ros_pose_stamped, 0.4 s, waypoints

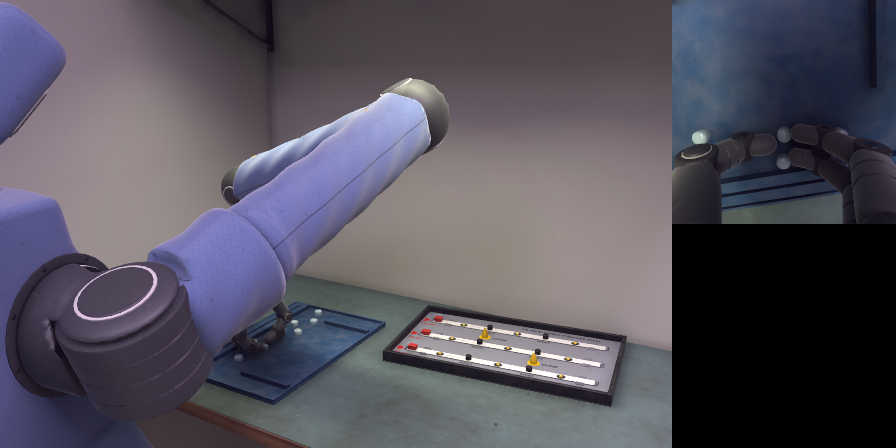R 706 36 9, 0 -1 -100, -93 37 0, 14, tips 0 -20 158, 15 17 160, -15 17 160. Base. Camera -411 -719 635, 86 44 -26, 44 -90 -3
pose: {position: {x: 0.7063, y: 0.0361, z: 0.0093}, orientation: {x: 0.560, y: -0.828, z: 0.002, w: 0.004}}
gripper: {position: 0.0144}
thumb: {thumb_x: 0.0000, thumb_y: -0.0201, thumb_z: 0.1583}
index: {index_x: 0.0152, index_y: 0.0168, index_z: 0.1599}
middle: {middle_x: -0.0152, middle_y: 0.0168, middle_z: 0.1598}
base: {forward: 0.0000, left: 0.0000, turn_left: 0.000}

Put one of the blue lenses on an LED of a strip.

gripper: {position: 0.0032}
thumb: {thumb_x: 0.0000, thumb_y: -0.0171, thumb_z: 0.1587}
index: {index_x: 0.0152, index_y: 0.0119, index_z: 0.1597}
middle: {middle_x: -0.0152, middle_y: 0.0088, middle_z: 0.1599}
